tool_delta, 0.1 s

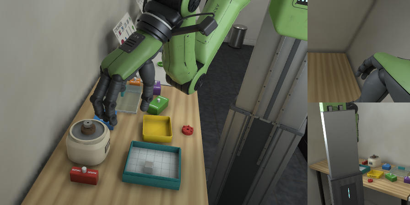R -22 263 375, 1 100 -5, -77 -2 -64, 60, tips 15 9 124, 24 82 126, 6 85 125, -10 40 67. Base. Camera 683, 5 54 84, 100 -10 0

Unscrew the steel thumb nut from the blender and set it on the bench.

R466493513500501519492t500513499i499495500m500494499r500500499 B500500500
